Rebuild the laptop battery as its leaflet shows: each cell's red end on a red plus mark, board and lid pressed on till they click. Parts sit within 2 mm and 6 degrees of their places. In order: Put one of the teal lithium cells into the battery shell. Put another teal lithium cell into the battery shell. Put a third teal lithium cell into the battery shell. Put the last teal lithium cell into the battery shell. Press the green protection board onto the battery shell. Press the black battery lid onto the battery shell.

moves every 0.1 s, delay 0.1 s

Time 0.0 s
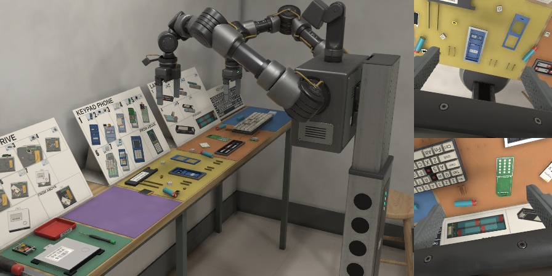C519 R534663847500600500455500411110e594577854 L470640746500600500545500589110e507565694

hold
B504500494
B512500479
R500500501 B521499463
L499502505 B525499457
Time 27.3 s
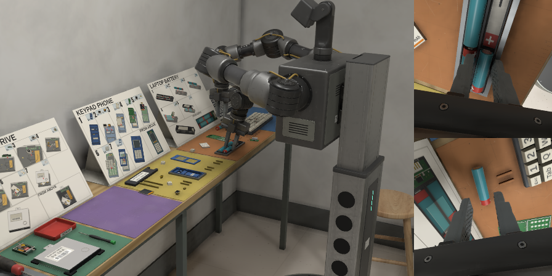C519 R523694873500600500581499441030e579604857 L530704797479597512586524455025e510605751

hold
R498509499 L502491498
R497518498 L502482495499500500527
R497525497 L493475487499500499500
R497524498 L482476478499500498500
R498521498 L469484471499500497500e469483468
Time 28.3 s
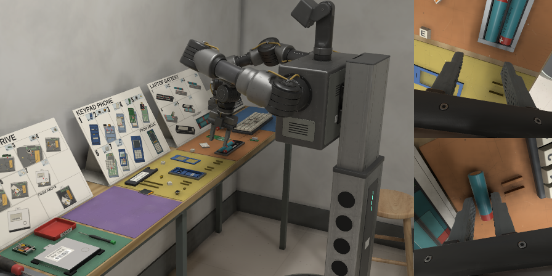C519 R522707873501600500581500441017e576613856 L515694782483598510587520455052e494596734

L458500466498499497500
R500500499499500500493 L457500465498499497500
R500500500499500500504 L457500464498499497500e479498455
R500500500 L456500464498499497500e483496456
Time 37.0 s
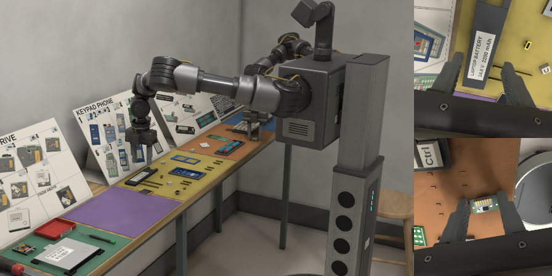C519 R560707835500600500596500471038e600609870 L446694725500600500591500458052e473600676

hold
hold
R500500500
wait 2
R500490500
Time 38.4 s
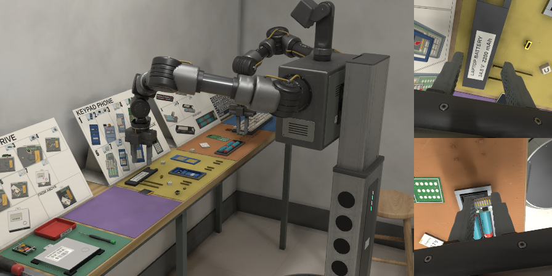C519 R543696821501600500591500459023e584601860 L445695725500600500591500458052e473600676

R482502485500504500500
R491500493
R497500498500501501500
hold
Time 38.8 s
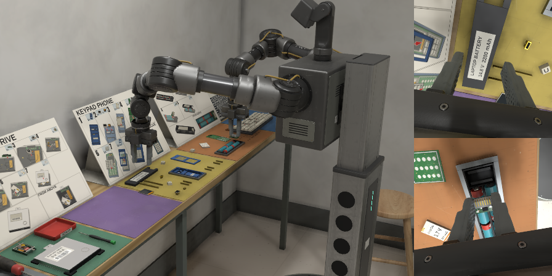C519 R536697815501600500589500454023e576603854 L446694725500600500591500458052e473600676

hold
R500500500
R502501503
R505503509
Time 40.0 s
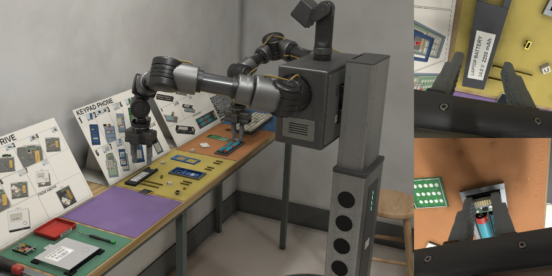C519 R540704822499600500589501454023e580607859 L446694725500600500591500458052e473599676

R501510500
hold
hold
hold
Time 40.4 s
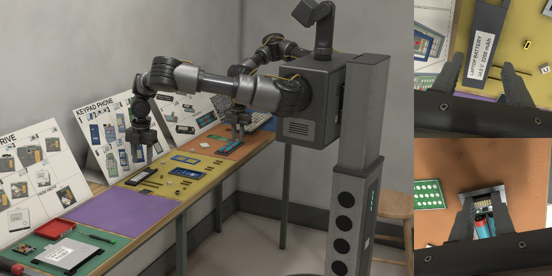C519 R540705822500600500589500454023e580608858 L446694725500600500591500458052e473599676

R500503501
R500500501500500500510
R500500501500500500509
hold
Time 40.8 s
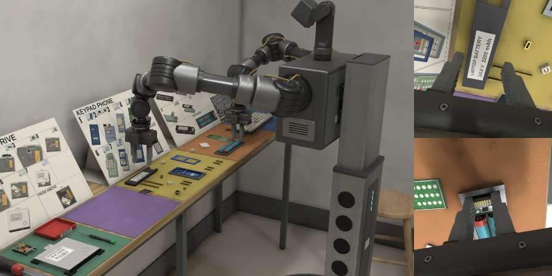C519 R540705822500600500589500454023e580608858 L446695725500600500591500458052e473600676

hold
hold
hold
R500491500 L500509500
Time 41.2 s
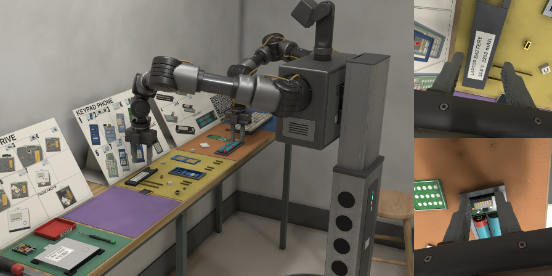C519 R540705822500600500589500454032e580608859 L446694725500600500591500458052e473599676

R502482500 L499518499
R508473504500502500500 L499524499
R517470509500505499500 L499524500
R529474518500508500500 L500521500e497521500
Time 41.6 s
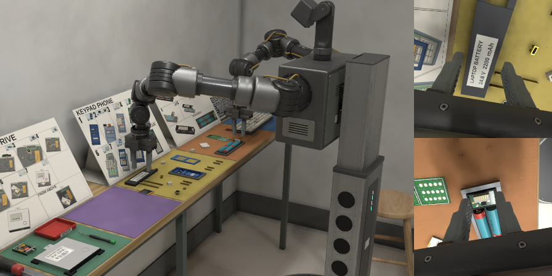C519 R542698823500600500588500452032e582604860 L445702725500600500591500458052e472603677

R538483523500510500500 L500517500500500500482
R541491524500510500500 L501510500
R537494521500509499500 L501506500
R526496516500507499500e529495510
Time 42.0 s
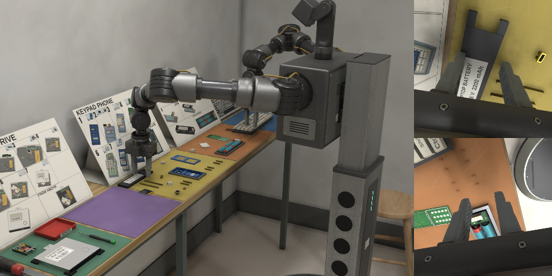C519 R557691832499600500581501441032e597599868 L445706725499600500591501458039e471609677

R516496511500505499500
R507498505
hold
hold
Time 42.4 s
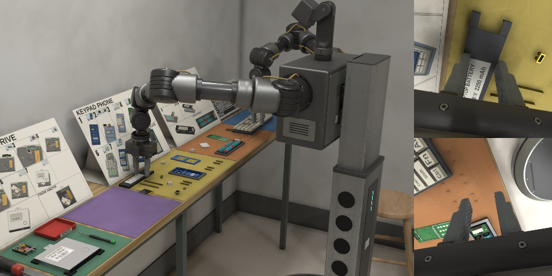C519 R563690836500600500577500436032e607597871 L445706725500600500591500458034e471609677

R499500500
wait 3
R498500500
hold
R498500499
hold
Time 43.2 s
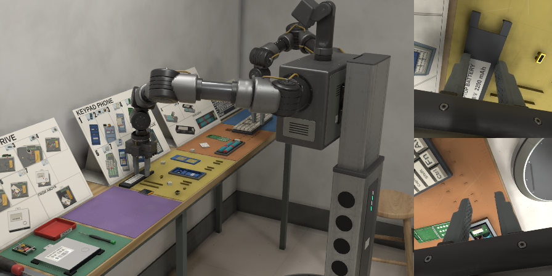C519 R563690836500600500577500436032e606597871 L445706725500600500591500458034e471609677

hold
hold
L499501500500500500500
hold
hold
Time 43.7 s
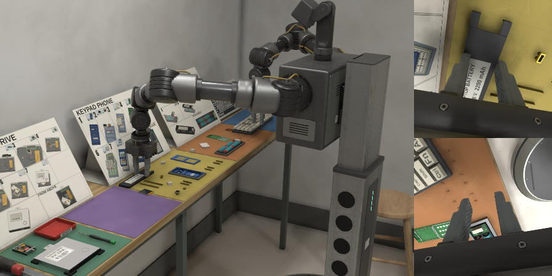C519 R563690836500600500577500436032e606597871 L445706725500600500591500458034e471609677

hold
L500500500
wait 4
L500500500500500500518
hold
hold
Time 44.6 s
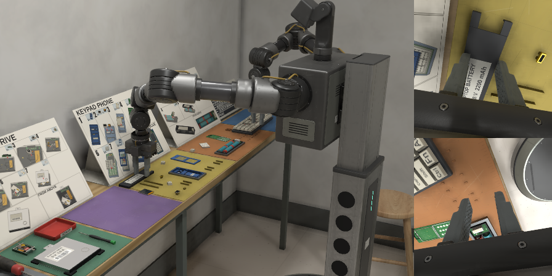C519 R562690836500600500577500436032e606597871 L445706725500600500591500458042e471609677

hold
L500498500
L501494499
L501486499
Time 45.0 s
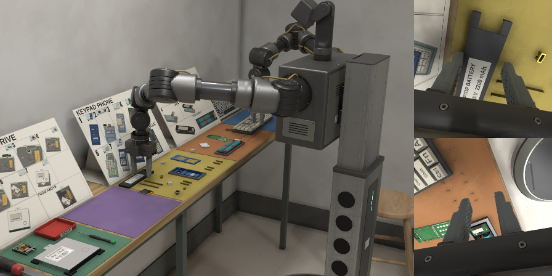C519 R562690836500600500577500436032e606597871 L445705725500600500591500458052e471609677

L501478499
L500475500
L500480500
L500487500
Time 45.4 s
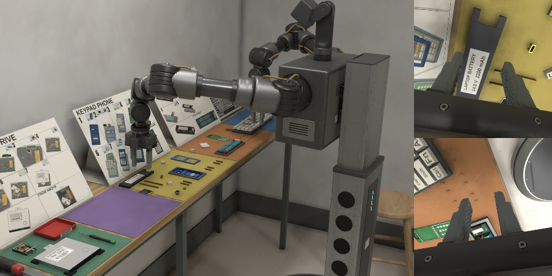C519 R562690836500600500577500436032e606597871 L445697725500600500591500458052e472605675

hold
hold
hold
L496500494500501500500
L491500489500502500500
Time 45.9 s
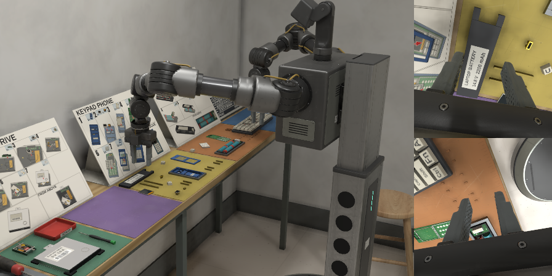C519 R562690836500600500577500436032e606597871 L445695725500600500591500458052e472603675

R500500500 L489500486500503500500
L490500488
L495500493500502500500
hold
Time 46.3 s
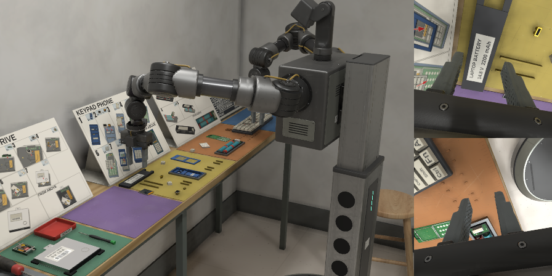C519 R562690836500600500577500436032e606597871 L442695720500600500589500455052e472603672

hold
hold
hold
L501508503
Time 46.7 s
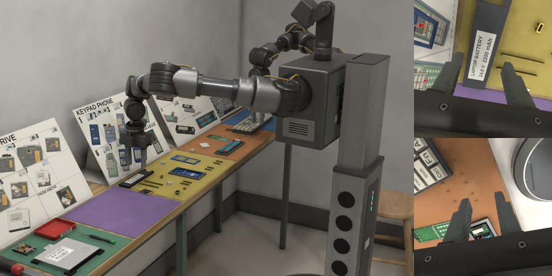C519 R562690836500600500577500436032e606597871 L441695720500600500589500454052e472603672

L503517506
L503523507
L502523506
L502520504
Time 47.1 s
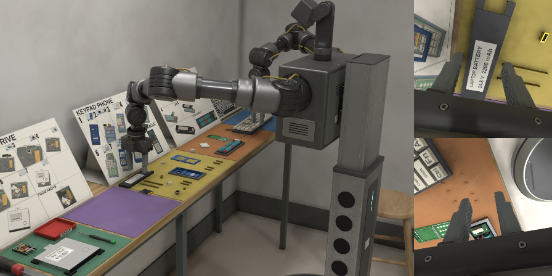C519 R562690836500600500577500436032e606597871 L442702722500600500589500454052e471607674

L502516502
L501510500
hold
hold
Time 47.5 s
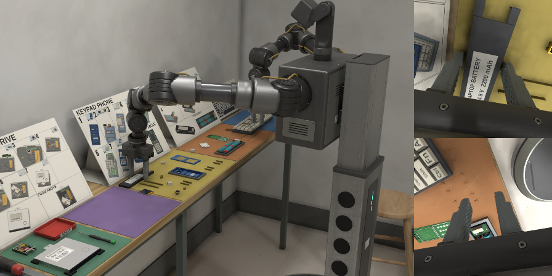C519 R562690836500600500577500436032e606597871 L443707723500600500589500454052e471611676

L500500500500499500482
hold
hold
hold
hold
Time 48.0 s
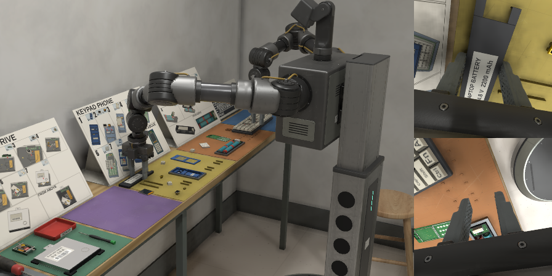C519 R562690836500600500577500436032e606597871 L442708723500600500589500455044e471611676

hold
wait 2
L500492500e501490501
L501482500e501486498
L504470500e502481495
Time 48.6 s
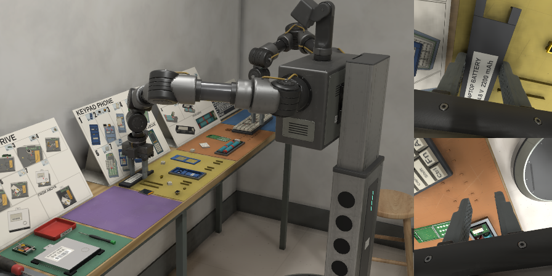C519 R562690836500600500577500436032e606597871 L442706723500600500589500455044e471610676

L511464499
L521468499
L528475499
L526485499
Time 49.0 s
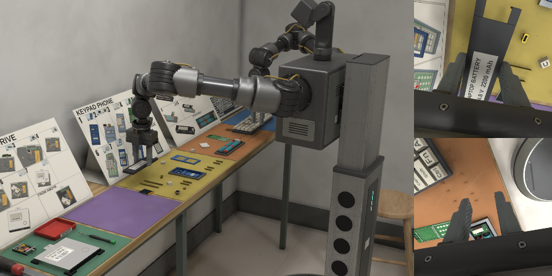C519 R562690836500600500577500436032e606597871 L448693723500600500589500455044e472602672

L519491500
L510497500
L504499500
hold
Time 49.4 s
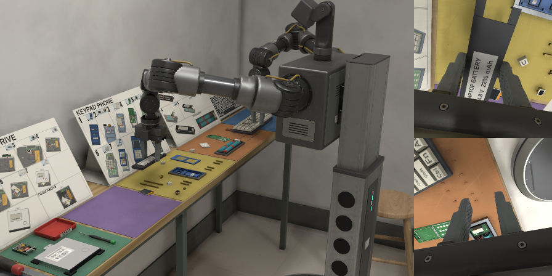C519 R562690836500600500577500436032e606597871 L455690723500600500589500455044e473599668

hold
B499500496
B496500483
B493500465
R502500501 L501499502 B489501448
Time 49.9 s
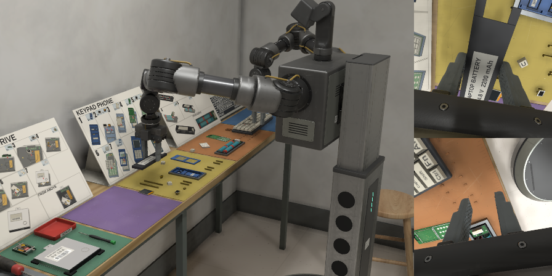C519 R564690836500600500576500435032e609597871 L455690725500600500588500453044e472599670

R503500502 L502498503 B487501438
R503500501 L502499502499501501500 B485501434
L501499500 B486501437
B488501444
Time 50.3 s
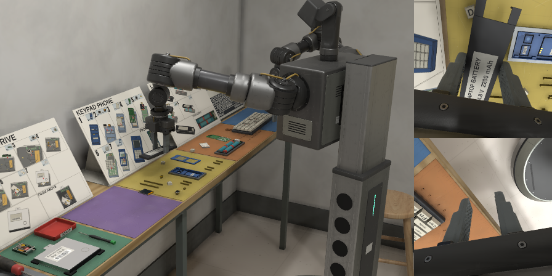C519 R590690841500600500564500423032e639597867 L463690750500600500579500439044e470599693

B491500456
L499501499 B495500475
R498500500 L498501499501500499500
R497500500 L498501498
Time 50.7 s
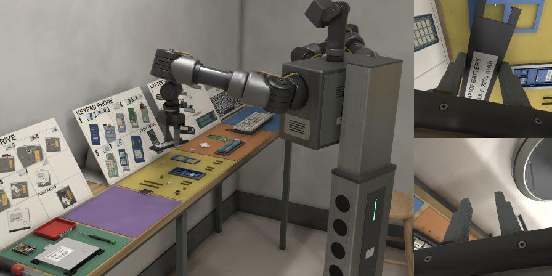C519 R609690840500600500554500416032e661597860 L471689766499600499570500429044e471599710

hold
hold
hold
hold
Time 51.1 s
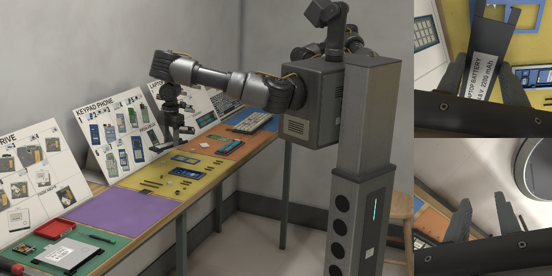C519 R608690840500600500554500416032e660597860 L471690766500600500570500429044e471599709

hold
hold
hold
hold
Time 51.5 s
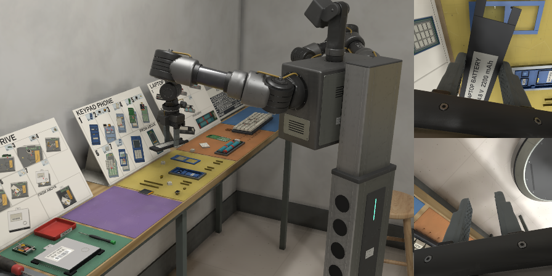C519 R608690841500600500554500416032e661597860 L471690766500600500570500429044e471599709

L507500507500499500500
L515502514500498500500
L524503524500496500500
L531504532500495500500
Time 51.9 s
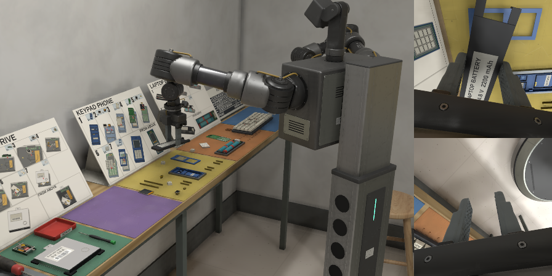C519 R608690840500600500554500416032e661597860 L473690769500600500571500430044e472600712

L537504537500494500500
L540505539500494500500e518503543
L539504539500493500500e521501543
L539505539500493500500e526496544
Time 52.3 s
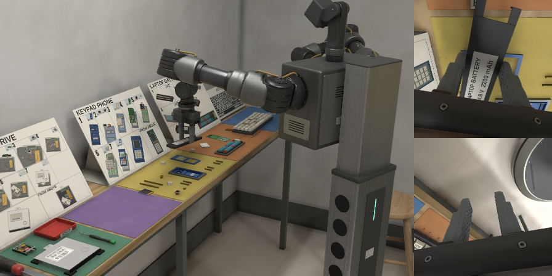C519 R608690841500600500554500416032e661597860 L487692783500600500577500436044e477601727

L539505539501493500500e528499543
L539504540501494500500e530503542
L540504540500494500500e531507540
L539505539500494500500e534508539
